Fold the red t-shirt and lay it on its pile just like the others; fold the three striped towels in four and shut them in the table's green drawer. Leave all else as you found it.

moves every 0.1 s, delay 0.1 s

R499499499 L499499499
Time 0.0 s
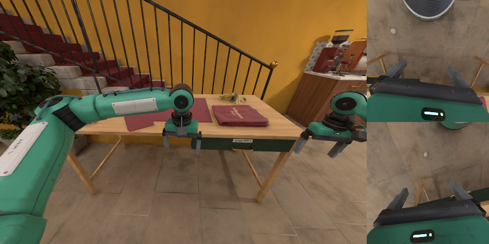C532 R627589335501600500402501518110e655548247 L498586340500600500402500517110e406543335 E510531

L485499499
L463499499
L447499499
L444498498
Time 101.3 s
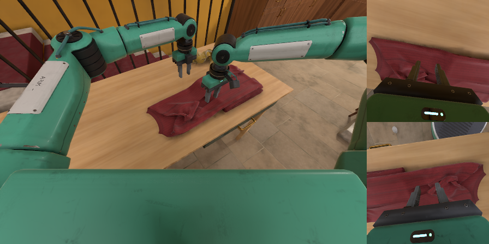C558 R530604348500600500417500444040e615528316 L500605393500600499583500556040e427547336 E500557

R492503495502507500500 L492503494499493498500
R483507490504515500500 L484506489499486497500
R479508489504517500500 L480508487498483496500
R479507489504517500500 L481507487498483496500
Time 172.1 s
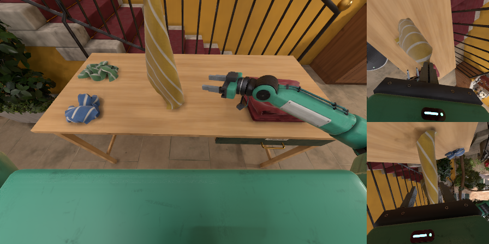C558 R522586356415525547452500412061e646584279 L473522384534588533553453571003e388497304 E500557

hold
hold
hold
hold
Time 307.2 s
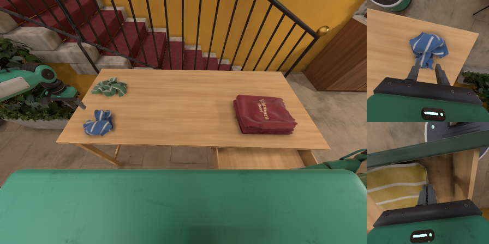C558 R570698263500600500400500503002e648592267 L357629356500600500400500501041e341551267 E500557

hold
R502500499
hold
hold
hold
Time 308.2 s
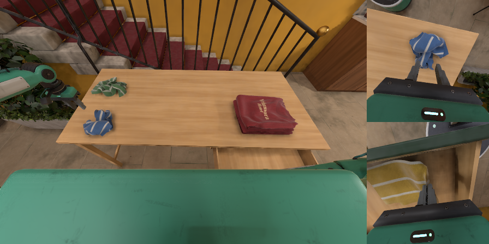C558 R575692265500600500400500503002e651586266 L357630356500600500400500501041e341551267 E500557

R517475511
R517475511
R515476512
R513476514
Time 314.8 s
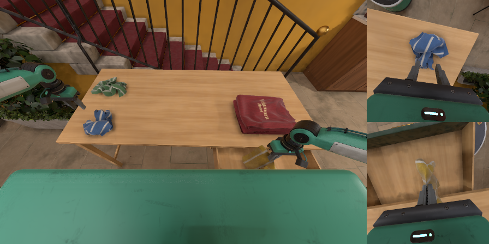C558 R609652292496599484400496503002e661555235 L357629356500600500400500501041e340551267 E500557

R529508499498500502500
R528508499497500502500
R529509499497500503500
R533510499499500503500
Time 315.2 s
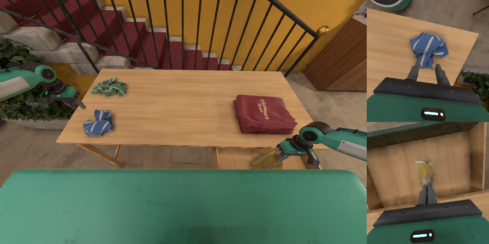C558 R620655292492598480400493503002e661553233 L357629356500600500400500501041e340551267 E500557

R536511499501501502500e500500491 Le500500502
R538512498502501501500
R538512499502500502500
R538512499502500502500
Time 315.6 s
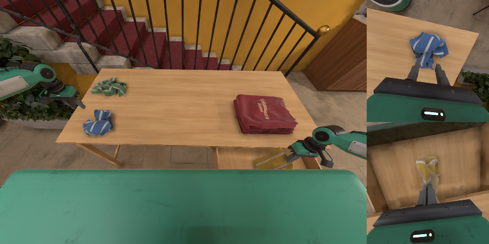C558 R635660292489598481401489504002e661552229 L357629356500600500400500501041e340550267 E500557

R537512500502500501500
R534514501503500500500
R529515501504500500500
R527516501504500500500
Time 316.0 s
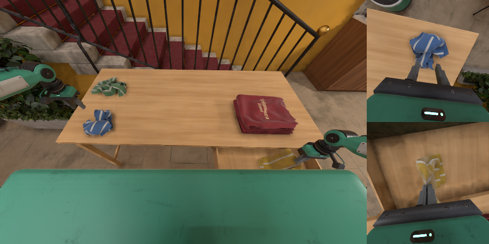C558 R651667293486598485401487504002e661552230 L357629356500600500400500501041e340550267 E500557

R526515502504500500500
R526515502504500499500
R526516502504501499500
R522516502504501499500
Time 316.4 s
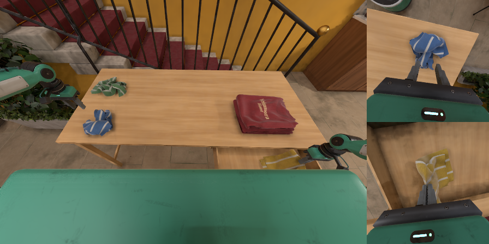C558 R664675294486599491401486504002e661555234 L357629356500600500400500501041e340550267 E500557

R518517501504500498500
R516517500503500498500
R515517501503500498500
R516517501503500498500e500506516
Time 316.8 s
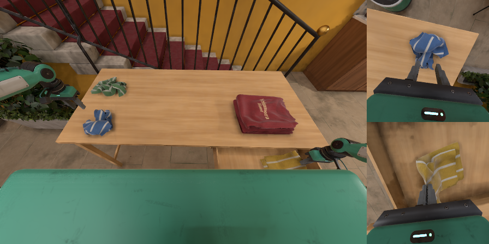C558 R671683295488599495401488503002e661558239 L357629356500600500400500501041e340550267 E500557

R516517501503500499500e499506518
R516516502504500499500e499508518
R515516501503500498500
R509509500
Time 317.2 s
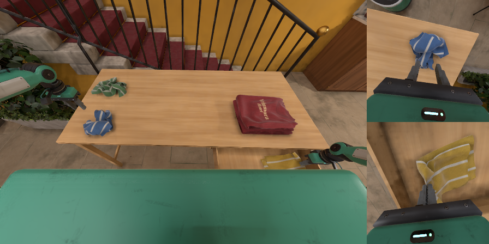C558 R678692296490599500401490503002e660561246 L357629356500600500400500501041e340551267 E500557

hold
R500499500
hold
hold
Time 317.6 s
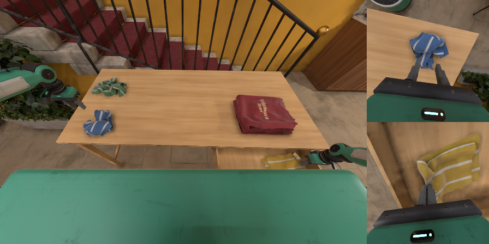C558 R679693296490600500401490503002e660562247 L357629356500600500400500501041e340551267 E500557

R502503499
R504507500
R504508500
R505508499
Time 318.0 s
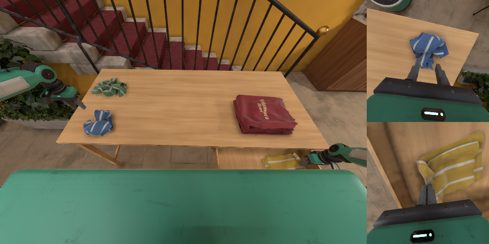C558 R680695296490600500401490503002e659564249 L357629356500600500400500501041e340551267 E500557

R505508499
R505508499
R504509500
R503510499501500499500
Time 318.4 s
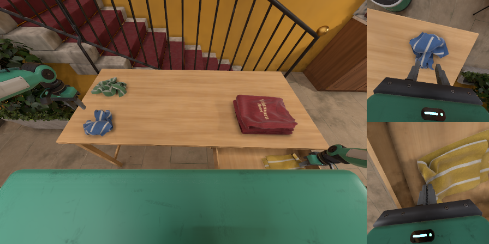C558 R682699296490599500401490503002e659566252 L357629356500600500400500501041e340551267 E500557

R502509499501500498500
R502508500
R502505499
hold
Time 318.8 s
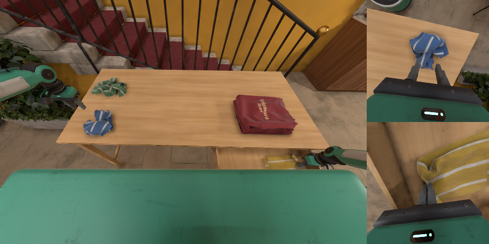C558 R683703296491600501400491503002e658570255 L357629356500600500400500501041e340551267 E500557

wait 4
R499499500
hold
hold
hold
R501499499500499499507
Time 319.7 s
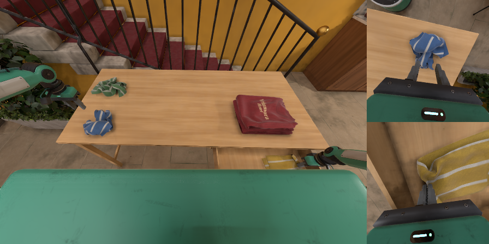C558 R683703296491600501400491503002e658570255 L357629356500600500400500501041e340551267 E500557

R502499499500499499515
R503499500500500499500
R504499500500500498524
R504499499500500498500
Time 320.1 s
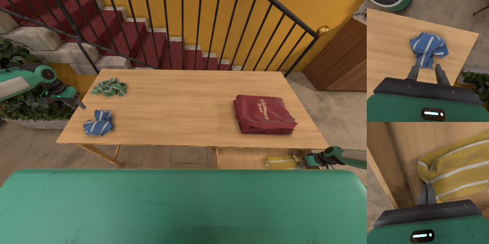C558 R684703296493600500400493503002e658570255 L357629356500600500400500501041e340551267 E500557

R503498499
R503494499500500499500
R502489499
R501486499
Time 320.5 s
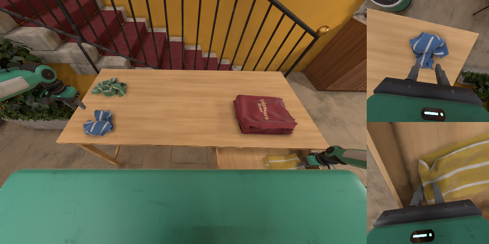C558 R686702296495600500400495503026e658570255 L357629356500600500400500501041e340551267 E500557

R501486499
R501486499
R499485499500501500503
R493478496500501499500
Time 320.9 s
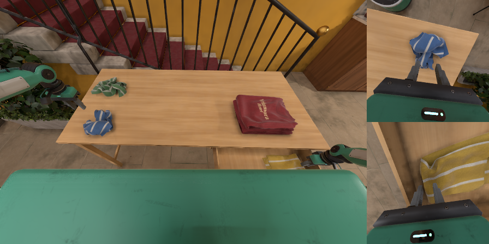C558 R686696296495600500400495503028e659566251 L357629356500600500400500501041e340551267 E500557

R487470493500500498500
R484466491500500497500
R482466491500500497503
R475470493
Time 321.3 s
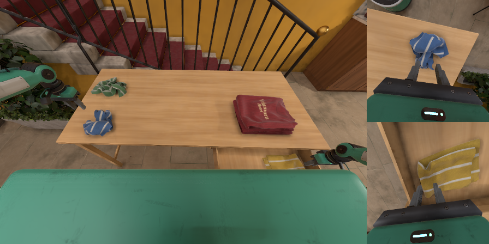C558 R680681293500600500400500503032e661556235 L357629356500600500400500501041e340551267 E500557

R469476494
R466478495
R465478494500500500504
R465478494
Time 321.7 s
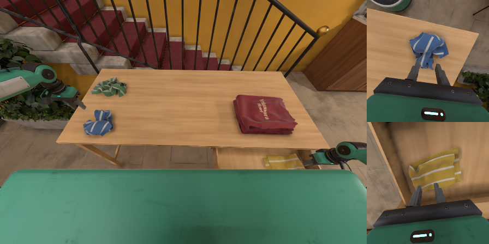C558 R668672291501600501400501503037e660552226 L357629356500600500400500501041e340551267 E500557

R467479494500500501500e497495482
R480487496e498500487
R494495498e500501497
Re501500502 Le501499501
